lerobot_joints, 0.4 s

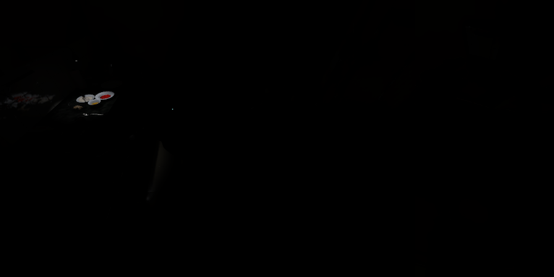R joints 89 44 -112 94 -149 47 144, 710 -283 805, 77 -2 -64, -30 87 -38, 126, tips 0 -76 145, 23 74 146, 0 74 146, -23 74 147. L joints 118 144 -21 75 -151 83 -106, -372 870 1196, -28 85 -45, 95 31 0, 63, tips 0 41 146, 23 -44 147, 0 -40 147, -23 -40 147. Torso joints 633. Base. Camera 932 124 1910, -73 2 -68, 0 100 3
{"right_j1.pos": 88.8, "right_j2.pos": 44.4, "right_j3.pos": -111.9, "right_j4.pos": 94.4, "right_j5.pos": -148.6, "right_j6.pos": 47.0, "right_j7.pos": 144.4, "right_grip.pos": 100, "right_thumb_x.pos": 0.0, "right_thumb_y.pos": -75.8, "right_thumb_z.pos": 144.7, "right_index_x.pos": 23.0, "right_index_y.pos": 74.1, "right_index_z.pos": 146.5, "right_middle_x.pos": 0.0, "right_middle_y.pos": 74.1, "right_middle_z.pos": 146.5, "right_ring_x.pos": -23.0, "right_ring_y.pos": 74.0, "right_ring_z.pos": 146.6, "left_j1.pos": 118.0, "left_j2.pos": 143.6, "left_j3.pos": -20.5, "left_j4.pos": 75.4, "left_j5.pos": -151.1, "left_j6.pos": 83.2, "left_j7.pos": -106.3, "left_grip.pos": 50, "left_thumb_x.pos": 0.0, "left_thumb_y.pos": 40.8, "left_thumb_z.pos": 145.5, "left_index_x.pos": 23.0, "left_index_y.pos": -43.8, "left_index_z.pos": 147.4, "left_middle_x.pos": 0.0, "left_middle_y.pos": -40.4, "left_middle_z.pos": 147.3, "left_ring_x.pos": -23.0, "left_ring_y.pos": -40.5, "left_ring_z.pos": 147.1, "t1.pos": 633.0, "forward.pos": 0.0, "left.pos": 0.0, "turn_left.pos": 0.0}

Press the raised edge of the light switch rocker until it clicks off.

{"right_j1.pos": 88.8, "right_j2.pos": 44.5, "right_j3.pos": -111.9, "right_j4.pos": 94.5, "right_j5.pos": -148.6, "right_j6.pos": 47.0, "right_j7.pos": 144.3, "right_grip.pos": 100, "right_thumb_x.pos": 0.0, "right_thumb_y.pos": -75.6, "right_thumb_z.pos": 144.7, "right_index_x.pos": 23.0, "right_index_y.pos": 73.7, "right_index_z.pos": 146.3, "right_middle_x.pos": 0.0, "right_middle_y.pos": 73.7, "right_middle_z.pos": 146.3, "right_ring_x.pos": -23.0, "right_ring_y.pos": 74.4, "right_ring_z.pos": 146.4, "left_j1.pos": 124.4, "left_j2.pos": 143.6, "left_j3.pos": -16.9, "left_j4.pos": 88.1, "left_j5.pos": -153.6, "left_j6.pos": 93.9, "left_j7.pos": -108.9, "left_grip.pos": 95, "left_thumb_x.pos": 0.0, "left_thumb_y.pos": 71.4, "left_thumb_z.pos": 144.9, "left_index_x.pos": 23.0, "left_index_y.pos": -67.6, "left_index_z.pos": 146.6, "left_middle_x.pos": 0.0, "left_middle_y.pos": -69.6, "left_middle_z.pos": 146.7, "left_ring_x.pos": -23.0, "left_ring_y.pos": -69.2, "left_ring_z.pos": 146.4, "t1.pos": 632.5, "forward.pos": 0.0, "left.pos": 0.0, "turn_left.pos": 0.0}
